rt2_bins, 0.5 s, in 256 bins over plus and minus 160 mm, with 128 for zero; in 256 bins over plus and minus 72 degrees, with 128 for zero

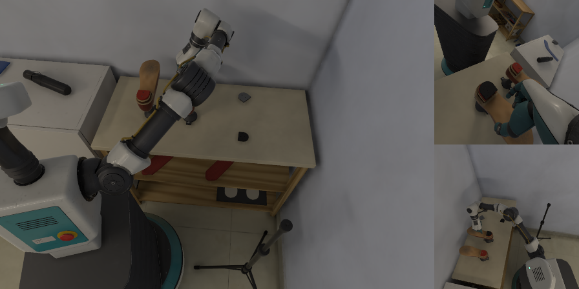R 470 -470 215, -5 -16 -99, -3 99 -16, 40, tips 15 9 125, 15 85 126, 6 44 74, -10 41 66, -21 39 59. Base. Camera -312 -372 922, 53 -15 -84, -23 -97 3

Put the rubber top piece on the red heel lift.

0 86 44 77 126 135 170 149 128 128 128 128 128 128 128 128 128 128 128 128 128 128 128 128 128 128
